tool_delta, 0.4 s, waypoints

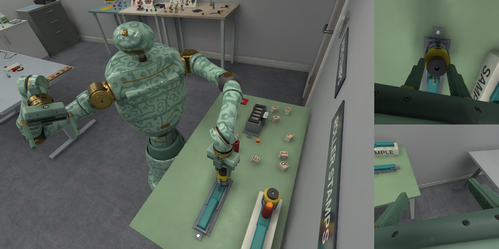R -467 420 409, 45 49 -75, -64 -40 -65, 110. L 57 695 426, 0 100 -1, 80 -1 -60, 41. Base. Camera 805, -9 70 71, 99 12 0

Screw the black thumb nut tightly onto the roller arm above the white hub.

R500500500 L500500501500500424500 B500500500
